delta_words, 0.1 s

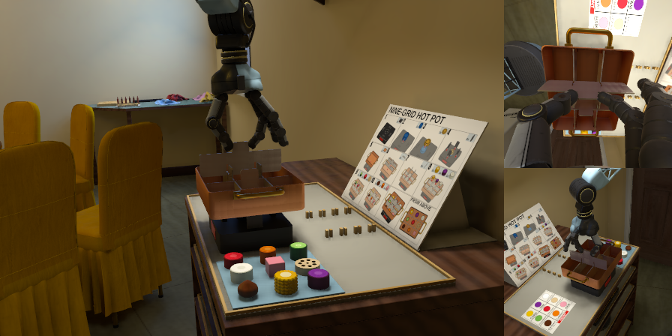R -35 197 1142, 3 100 0, 97 -2 22, 34, tips 0 -30 175, 30 95 176, 0 27 178, -30 95 176. Camera 424, -1 23 97, 100 4 0

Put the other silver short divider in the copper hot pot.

R down 21 near 1 tipaway 0 close 15t500514496i500500500m500478492r500500500
